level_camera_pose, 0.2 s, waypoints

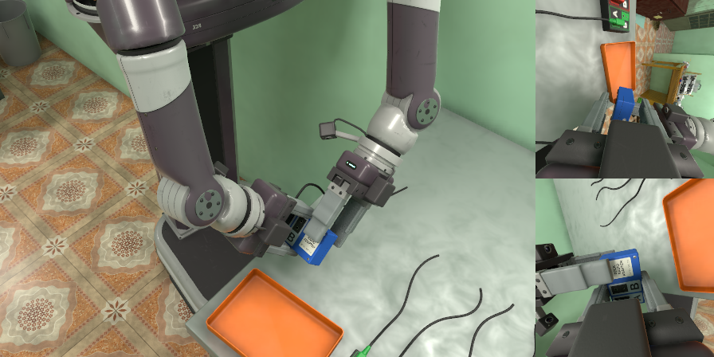R 50 604 408, 63 73 27, -52 66 -54, 55. L 88 587 391, -52 66 -55, -58 -74 -34, 56. Camera 1519, 0 76 65, 100 0 0
R513651352563573527448566446055 L522647348448566445442426466056

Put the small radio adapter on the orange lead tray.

R512651351562574526446564445045 L527641352
